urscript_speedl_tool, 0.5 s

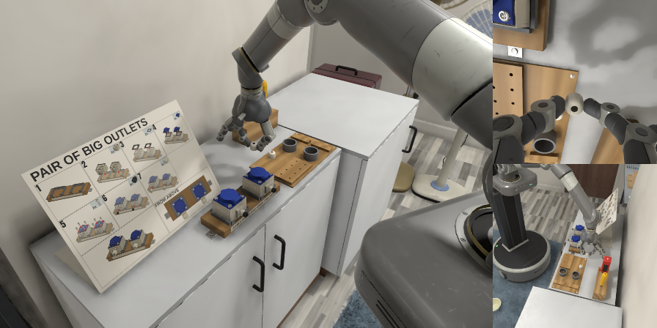R 18 583 933, 4 99 11, -85 -3 53, 20, tips 0 -23 176, 30 108 169, 0 20 178, -30 108 169. Base. Camera 674, 0 58 81, 100 1 0

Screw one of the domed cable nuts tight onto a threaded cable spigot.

speedl(in_tool([0.073, 0.018, -0.101, -0.62, -0.54, -0.04]), a=5)
rq_move(246)
set_thumb([0.000, 0.000, 0.000])
set_index([0.000, -0.015, 0.009])
set_middle([0.000, 0.000, 0.000])
set_ring([0.000, -0.017, 0.008])
set_base([0.000, 0.000, 0.000])
